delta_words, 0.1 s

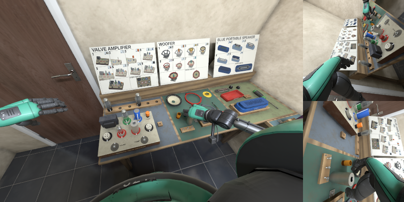R 255 516 355, 25 83 50, -90 0 44, 52, tips 15 14 124, 24 81 125, 6 81 125, -10 40 66, -21 39 60. L -426 362 245, -6 85 53, -83 24 -50, 96, tips 15 12 123, 21 -106 124, 4 -106 125, -13 -107 122, -28 -104 102. Base. Head -14 46. Camera 602, 0 73 68, 100 -1 0

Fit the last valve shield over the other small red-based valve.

R down 11 tipaway 0 close 9t500508500i500495500m500496500r500500499l501500500 L right 0 B500500500 E500499
